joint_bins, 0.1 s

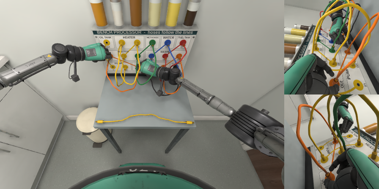R joints 46 21 -58 61 -40 22 52, 636 14 95, 65 39 -65, 8 82 57, 10, tips 15 29 124, 15 65 125, 7 44 75, -10 40 66, -22 40 59. L joints 62 53 -71 80 -51 28 70, 639 191 178, 70 -16 -69, -4 97 -26, 11, tips 15 -29 124, 15 -66 126, 6 -44 73, -10 -40 66, -21 -39 60. Torso joints 311. Base. Head 0 50. Camera 104 1 578, 59 0 -80, 0 -100 0

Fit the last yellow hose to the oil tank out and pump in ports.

122 143 125 151 128 116 133 28 128 128 128 128 128 128 128 128 128 128 128 128 128 128 128 124 138 132 138 133 127 126 28 128 128 128 128 128 128 128 128 128 128 128 128 128 128 128 128 128 128 128 128 128
